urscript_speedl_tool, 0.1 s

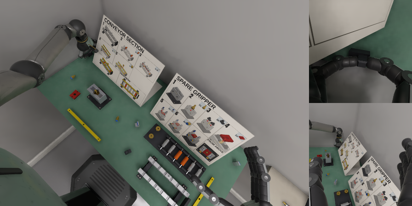R 207 392 0, -41 7 91, 86 -29 41, 126, tips 0 -75 145, 23 74 147, 0 74 147, -23 74 147. L -319 871 664, -3 99 12, -61 8 -79, 9, tips 0 17 129, 23 -93 137, 0 -10 130, -23 -96 135. Base. Camera 888, 10 92 37, 99 -11 0

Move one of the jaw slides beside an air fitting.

speedl(in_tool([0.000, 0.000, 0.000, 0.00, 0.00, 0.00]), a=5) # right
rq_move(0) # right
set_thumb([0.000, 0.000, 0.000]) # right
set_index([0.000, 0.000, 0.000]) # right
set_middle([0.000, 0.000, 0.000]) # right
set_ring([0.000, 0.000, 0.000]) # right
speedl(in_tool([0.000, 0.086, -0.061, -0.01, 0.00, -0.04]), a=5) # left
rq_move(255) # left
set_thumb([0.000, 0.000, 0.000]) # left
set_index([0.000, 0.018, 0.008]) # left
set_middle([0.000, 0.000, 0.000]) # left
set_ring([0.000, 0.022, 0.015]) # left
set_base([0.000, 0.000, 0.00])
